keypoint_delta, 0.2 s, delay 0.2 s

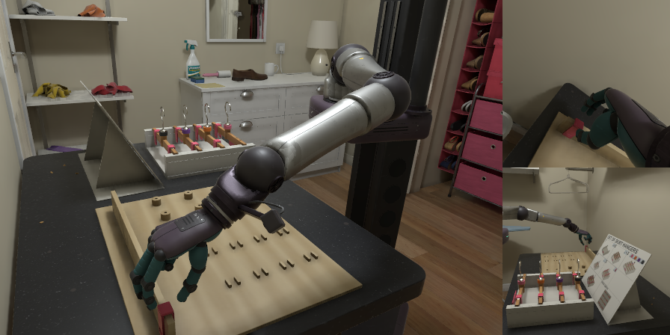R -115 392 444, -23 97 -13, -85 -26 -46, 34, tips 14 22 124, 24 71 125, 6 72 125, -10 40 66, -21 39 60. Base. Camera 1223, 1 37 93, 100 -3 0

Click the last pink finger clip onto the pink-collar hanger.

R497527500505501502497498498t500500500i500500500l499500500 B500500500
